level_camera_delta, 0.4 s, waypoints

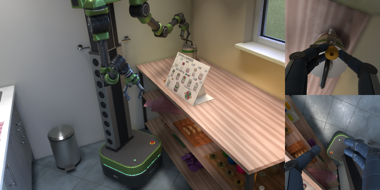R -123 750 1457, -1 100 0, -100 -1 2, 48, tips 0 -33 146, 12 32 146, -12 32 147. L 358 766 2654, 0 100 0, 85 0 53, 18, tips 0 18 145, 12 -17 147, -12 -17 146. Base. Camera 1762, -4 45 89, 100 9 0

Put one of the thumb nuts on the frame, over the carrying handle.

R500500500500500500501t500500500i500500500m500500500 L495504506499500502485t500481493i500520492m500516494 B500500500
